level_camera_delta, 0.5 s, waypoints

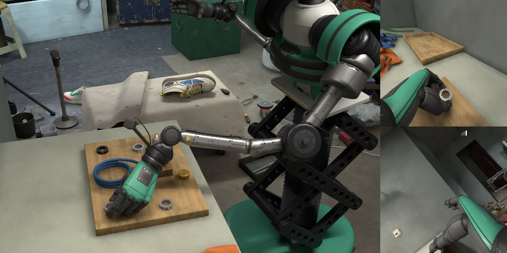R -14 489 1637, -45 0 -89, -84 -35 42, 96, tips 15 -12 123, 21 106 124, 4 106 125, -13 107 122, -28 104 102. L -190 744 857, -64 77 5, 7 0 100, 18, tips 16 -23 125, 15 -69 125, 6 -44 74, -10 -41 66, -21 -40 59. Base. Camera 1583, 0 52 86, 100 0 0

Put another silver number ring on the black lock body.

R500500500 L504475506500513500484t500493499i501506499m500500495r500500495l501499496 B500500500
